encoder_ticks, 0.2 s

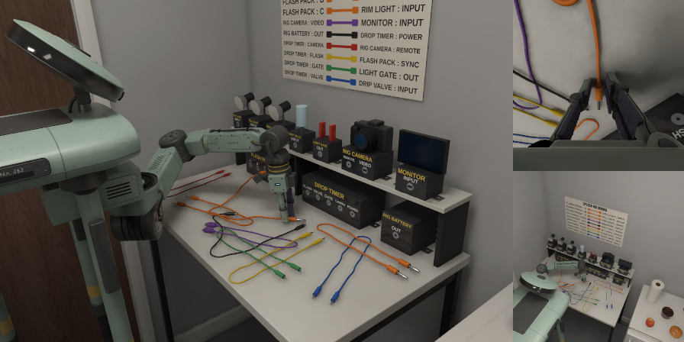R joints -54 101 76 116 -105 -92 -14, 659 -66 22, 7 -9 -99, 78 62 0, 24. Torso joints 573. Base. Camera -27 -970 630, 50 78 -37, 83 -56 -6
1438,3193,2908,3371,856,1002,1894,24,573,0,0,2048

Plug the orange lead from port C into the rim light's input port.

1448,3193,2914,3365,861,1005,1886,24,573,0,0,2048
